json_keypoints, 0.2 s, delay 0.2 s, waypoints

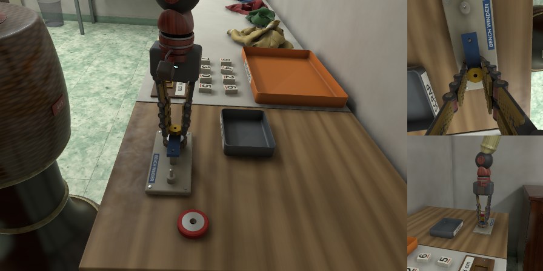R 494 -62 832, -1 0 -100, -100 5 1, 26. Camera 561 -575 1204, 0 79 -61, 100 5 6
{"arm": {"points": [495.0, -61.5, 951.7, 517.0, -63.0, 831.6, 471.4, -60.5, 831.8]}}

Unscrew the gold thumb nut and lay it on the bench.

{"arm": {"points": [493.3, -60.7, 952.2, 505.4, -46.1, 832.1, 479.3, -75.3, 832.3]}}
